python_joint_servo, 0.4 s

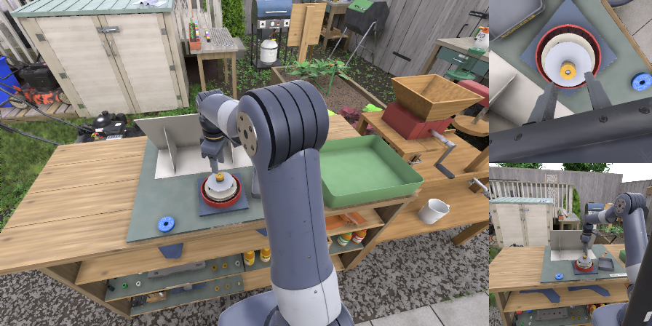R joints -13 35 73 0 73 132, 543 112 180, 0 0 -100, -87 49 1, 42. Torso joints 531. Base. Camera 21 136 690, 70 -15 -70, -22 -98 0
arm.servo_j([-0.224, 0.606, 1.266, 0.006, 1.271, 2.308])
arm.gripper.move(0.042)
torso.move(0.531)
base.move(0.000, 0.000, 0.000)

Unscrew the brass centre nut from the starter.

arm.servo_j([-0.219, 0.605, 1.267, 0.006, 1.270, 2.317])
